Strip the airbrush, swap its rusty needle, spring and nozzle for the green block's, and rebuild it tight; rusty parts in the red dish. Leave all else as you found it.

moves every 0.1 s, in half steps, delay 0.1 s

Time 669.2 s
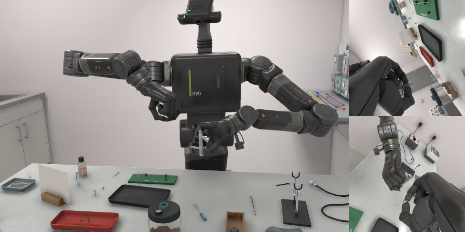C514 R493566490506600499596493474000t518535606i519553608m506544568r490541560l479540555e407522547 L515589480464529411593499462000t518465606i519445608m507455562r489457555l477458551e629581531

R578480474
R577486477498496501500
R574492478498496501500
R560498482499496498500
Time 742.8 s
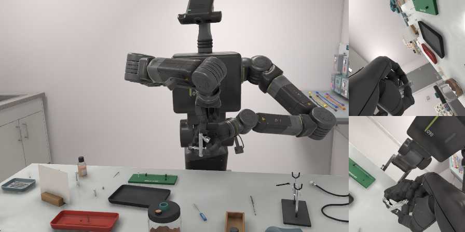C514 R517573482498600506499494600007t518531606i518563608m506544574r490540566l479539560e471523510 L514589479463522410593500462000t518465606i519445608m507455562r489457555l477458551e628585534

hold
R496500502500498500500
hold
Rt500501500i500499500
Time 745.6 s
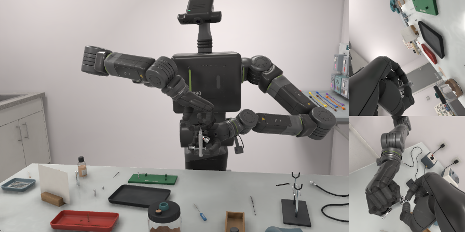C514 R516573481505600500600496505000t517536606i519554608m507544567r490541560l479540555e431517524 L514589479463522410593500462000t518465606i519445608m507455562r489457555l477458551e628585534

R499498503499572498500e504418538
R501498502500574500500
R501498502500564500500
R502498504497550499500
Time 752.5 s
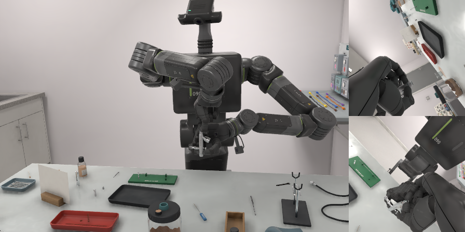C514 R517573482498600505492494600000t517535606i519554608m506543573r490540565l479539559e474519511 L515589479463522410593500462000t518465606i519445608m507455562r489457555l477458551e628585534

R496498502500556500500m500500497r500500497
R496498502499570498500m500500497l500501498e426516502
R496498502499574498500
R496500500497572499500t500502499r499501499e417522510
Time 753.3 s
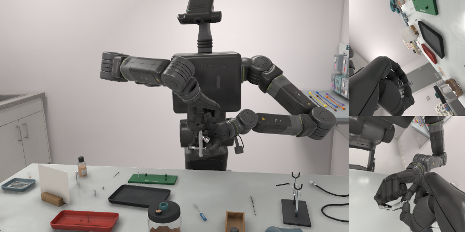C514 R517573481503600503573496568000t517536606i519554608m506544568r490541561l479540555e447523515 L514589479463522410593500462000t518465606i519445608m507455562r489457555l477458551e628585534

R498498501499572498500
R498498501499572498500
R498498501497574499500e450466540
R499498503497574499500
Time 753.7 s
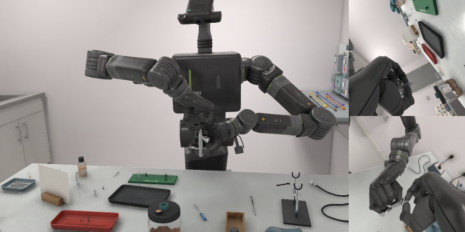C514 R517573481505600501597495522000t517536606i519554608m506544567r490542560l479540554e433521522 L514589479463522410593500462000t518465606i519445608m507455562r489457555l477458551e628585534

R499498503499572498500e478438538
R499498503499572498500
R499498503500574500500
R502498504500568500500e549388537
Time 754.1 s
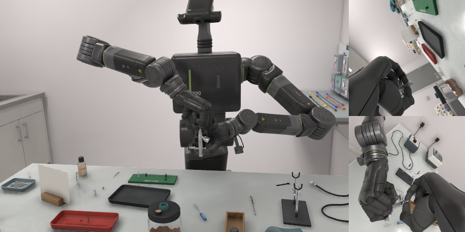C514 R516573480504600497595495470000t517536606i519554608m506544567r490542560l479540554e428508530 L514589479463522410593500462000t518465606i519445608m507455562r489457555l477458551e628585534

R502498504499556498500
R501498502499546498500
R498498501500542500500e601404536
R499498503500540500500e583432529
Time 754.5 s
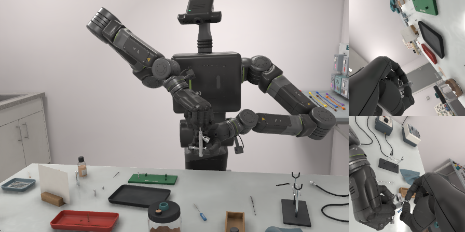C514 R516573481504600495575494435000t517536606i519554608m506544567r490542560l479540554e440487537 L514589479463522410593500462000t518465606i519445608m507455562r489457555l477458551e628585534

R500498504500538500500e546468515
R499500503500536500500e509496500
R498498501499536498500e489512490
R498498501499546498500e482526479
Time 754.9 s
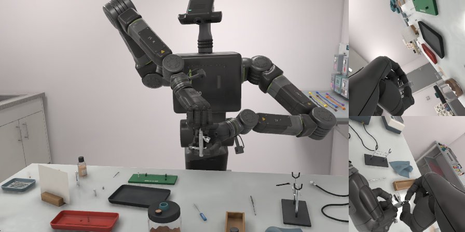C514 R516573481502600494556494417000t517536606i519554608m506544567r490542560l479540554e451478541 L515589479463522410593500462000t518465606i519445608m507455562r489457555l477458551e628585534

R499498503497560499500e488532468
R499498503498572501500e502536460
R500498504498574501500e522530460
R500500504500572500500
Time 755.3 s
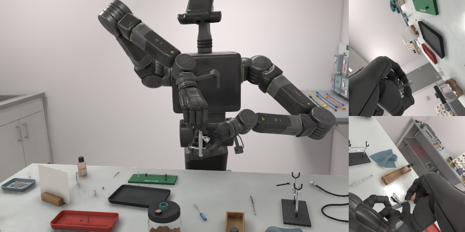C514 R515573481500600493518493402000t517536606i519554608m506544567r490542560l479540554e449484535 L514589479463522410593500462000t518465606i519445608m507455562r489457555l477458551e628585534

R502498504499574498500e557512470
R502498504499564498500e542526466
R501500506500552500500e525540463
R498500505501532502500e512532473
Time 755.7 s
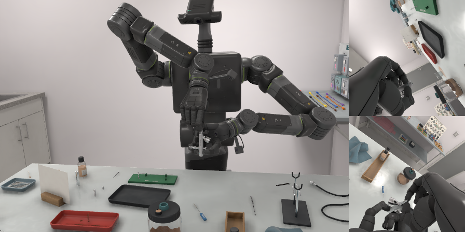C514 R515573481497600493469492405000t517536606i519554608m506544567r490542560l479540554e458488529 L515589479463522410593500462000t518465606i519445608m507455562r489457555l477458551e628585534

R497498503500514500500
hold
R499498503500500500500
hold
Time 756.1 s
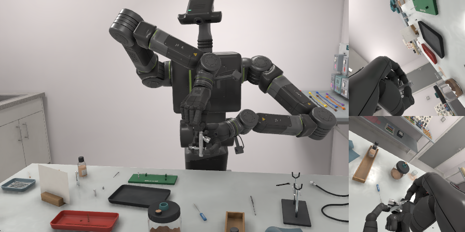C514 R515573481496600494455493411000t517536606i519554608m506544567r490542560l479540554e459492525 L514589479463522410593500462000t518465606i519445608m507455562r489457555l477458551e628585534

hold
R499500503500498500500t501502500i500498499
R497498503500494500500t500501500i500499500
R497498503500482500500t500499500i500501500
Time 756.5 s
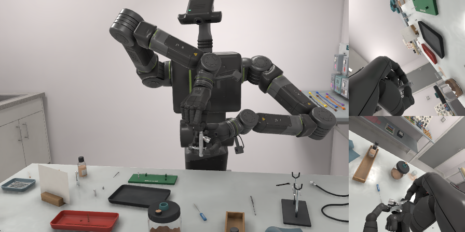C514 R515573481496600494455493411000t517536606i519554608m506544567r490542560l479540554e459492525 L515589479463522410593500462000t518465606i519445608m507455562r489457555l477458551e628585534

R496498502500466500500t500498500i500502500
R498498501500442500500t500497500i500503500
R498498501500422500500t500497500i500503500e417516519
R498498501500408500500t500495500i499507500m500500502r500499502l500500501
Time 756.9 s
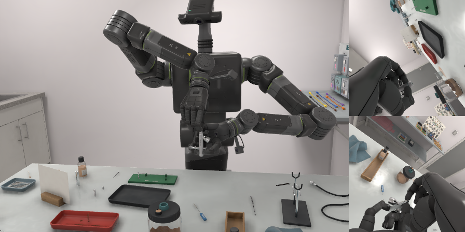C514 R515573481497600493478493403001t517534606i519556608m506544567r490542560l479540554e452493526 L515589479463522410593500462000t518465606i519445608m507455562r489457555l477458551e628585534

R498498501500400500500t500498500m500500504r500500502l500499502e406530529
R500498500500408500500m500500505r500500503l501498503
R500496500502422499500m500500504r500500502l501499503
R503498501502430499500m500500503r500500502
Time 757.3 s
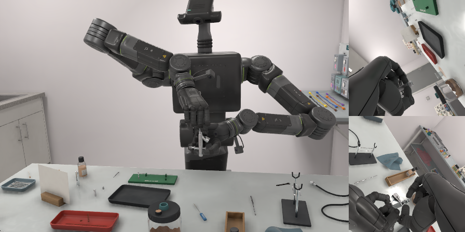C514 R515573481501600493543494410007t517531606i518563608m506543571r490541562l478539556e434499531 L514589479463522410593500462000t518465606i519445608m507455562r489457555l477458551e628585534

R502496499500432500500r500500502
R502496499498434501500l500500501e466574487
R502496499500434500500l500500501e466602478
R501500502500428500500r500499501l500500501e480620470
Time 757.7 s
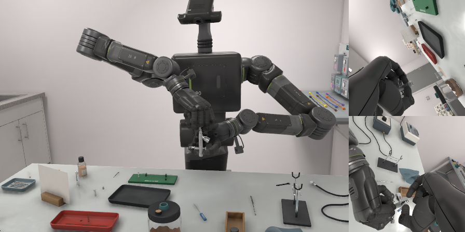C514 R516573481504600495580494440007t517531606i518563608m506543574r490541565l479539558e426508532 L514589479463522410593500462000t518465606i519445608m507455562r489457555l477458551e628585534

R502500504500418500500e502618464
R502500504501408502500r500499501e529606457
R503498503501402502500
R506498504500394500500
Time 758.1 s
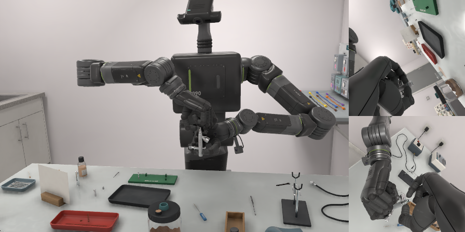C514 R516573481505600499600495492007t517531606i518563608m506543574r490540566l479539559e426531524 L514589479463522410593500462000t518465606i519445608m507455562r489457555l477458551e628585534

R506496504500392500500e593512448
R504498505501390502500
R502498505499392503500e610484458
R502498505499398503500
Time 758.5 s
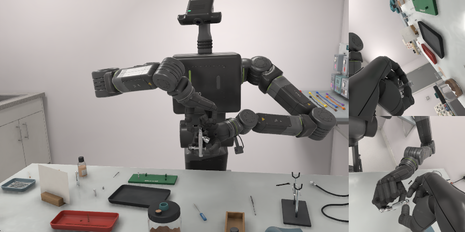C514 R516573481504600503578494563007t517531606i518563608m506543574r490540566l479539559e444536514 L514589479463522410593500462000t518465606i519445608m507455562r489457555l477458551e628585533

R502496505499410503500e598476479
R500498504499420503500e584468487
R500496504499428503500e575436497
R500498504499434503500e571418508
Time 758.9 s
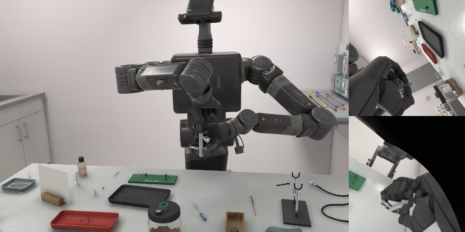C514 R517573482501600506523494597007t517531606i518563608m506543574r490540566l479539559e463532510 L515589479463522410593500462000t518465606i519445608m507455562r489457555l477458551e628585534

R497496503499446503500e563422514
R496498502498470501500
R496498502500490500500
hold
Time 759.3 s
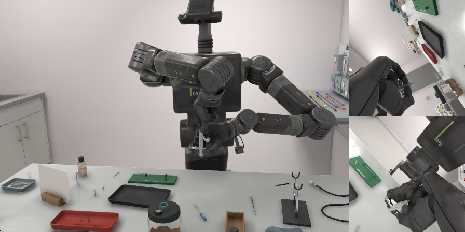C514 R517573482498600505486495599007t517531606i518563608m506543574r490540566l479539559e475518511 L515589480463522410593500462000t518465606i519445608m507455562r489457555l477458551e628585534

hold
R498498501t501501501i500498500
R501498502t500505501i500495500
Rt500505500i500495500
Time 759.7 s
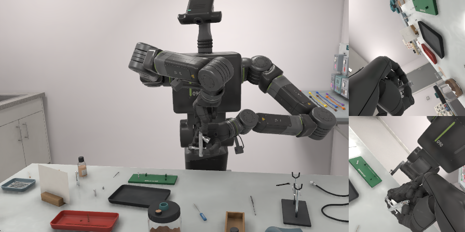C514 R516573482498600506486494599007t517531606i518563608m506543574r490540566l479539559e475519511 L514589479463522410593500462000t518465606i519445608m507455562r489457555l477458551e628585534

Ri501495500
R499498503497502499500i501494500
R498498501497504499500t500501500
R498498501500508500500t500502500
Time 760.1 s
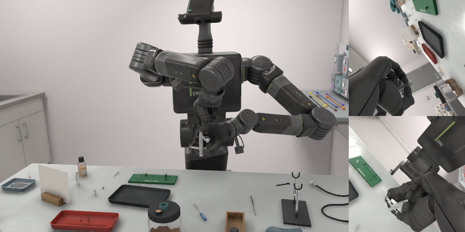C514 R517573482498600505486495599000t517536606i519556608m506543574r490540566l479539559e475519511 L515589479463522410593500462000t518465606i519445608m507455562r489457555l477458551e628585534

R499498503500512500500t500500499i500498498r500500499
R499498503500522500500m500500497r500500497l500501498
R498498501500534500500t501502498i501496498l501500497e476496504
R498500501499550498500m500500497r500500497l501500497
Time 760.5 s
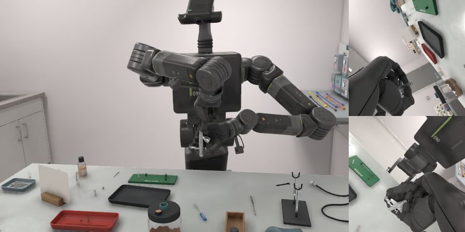C514 R517573482499600505496495600000t517535606i519554608m506543573r490540565l479539559e473519511 L515589479463522410593500462000t518465606i519445608m507455562r489457555l477458551e628585534

R498498501499564498500t501503499m500500497r500500497l501500498e437512502
R496498502499572498500m500500497l500501498e422524502
R496498500499574498500r500501498
R496498502499572498500l500501499e417520515
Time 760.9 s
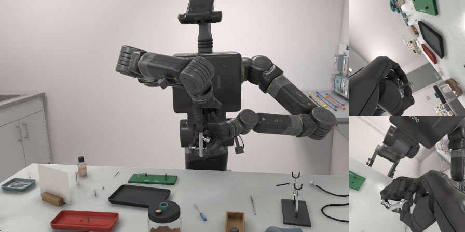C514 R517573481501600505537495593000t517535606i520554608m506543569r490540561l479539555e461521512 L515589479463522410593500462000t518465606i519445608m507455562r489457555l477458551e628585534

R498498501499572498500e418530517
R498498501500572500500
R498498501500574500500
R498498501499574498500e434482534
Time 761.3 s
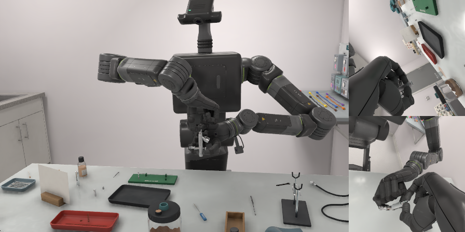C514 R517573481503600503578495562000t518535606i520554608m506543568r490541560l479540554e445524515 L514589479463522410593500462000t518465606i519445608m507455562r489457555l477458551e628585534

R496498502499572498500
R496498502497572499500
R499500503497572499500e458460538
R499498503499574498500
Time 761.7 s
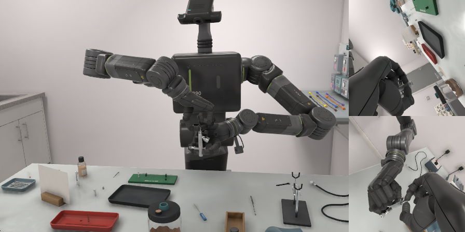C514 R516573481504600500599496514000t518535606i520554608m506543568r490541560l479540554e432520523 L514589479463522410593500462000t518465606i519445608m507455562r489457555l477458551e628585534

R499498503499572498500
R499498503499574498500e508412538
R501498502500572500500
R501498502500564500500
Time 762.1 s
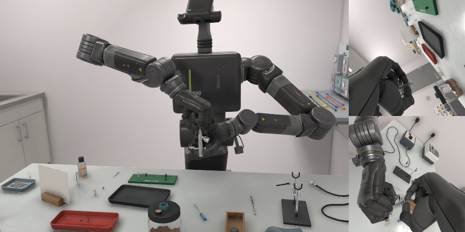C514 R516573480504600497593495463000t518535606i520554608m506543568r490541560l479540554e428506531 L514589479463522410593500462000t518465606i519445608m507455562r489457555l477458551e628585534

R503498503500554500500e591380538
R502498504500550500500e614386541
R499498503500544500500e593422533
R497498503500540500500e552462519
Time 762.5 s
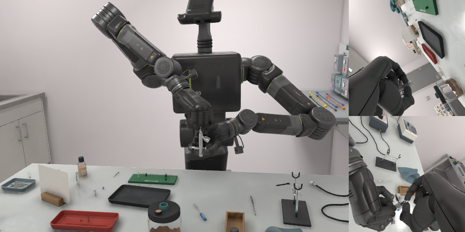C514 R516573480503600495571495429000t517535606i520554608m506543568r490541560l479540554e446482539 L514589479463522410593500462000t518465606i519445608m507455562r489457555l477458551e628585534

R496500502499536498500e514494502
R496498502499536498500e491510491
R498500501499548498500e482524479
R499498503499562498500e488532468
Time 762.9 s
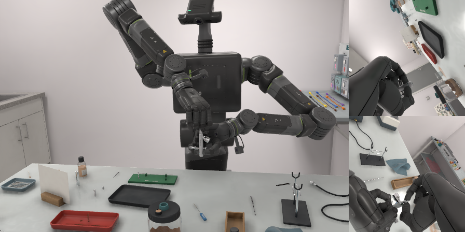C514 R516573481502600495549494413000t518535606i520554608m506543568r490541560l479540554e451479540 L514589479463522410593500462000t518465606i519445608m507455562r489457555l477458551e628585534

R501500502498572501500e503536462
R502498504498574501500e524528461
R501500506500574500500
R500498504499574498500e554512469
